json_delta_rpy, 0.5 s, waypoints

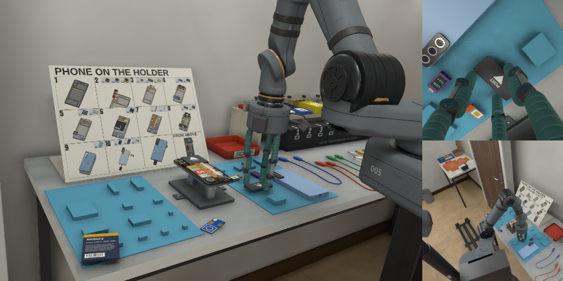R 219 -327 25, 0 -1 -100, -26 97 -1, 46. Base. Camera 647 439 390, -34 -89 -30, -94 32 10

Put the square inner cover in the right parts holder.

{"arm": {"position": {"x": 1.2, "y": -0.3, "z": 1.2}, "rotation": {"roll": 0.0, "pitch": 0.0, "yaw": -0.5}, "grip": 0.43}, "base": {"forward": 0.1, "left": 0.0, "turn_left": 0.0}}
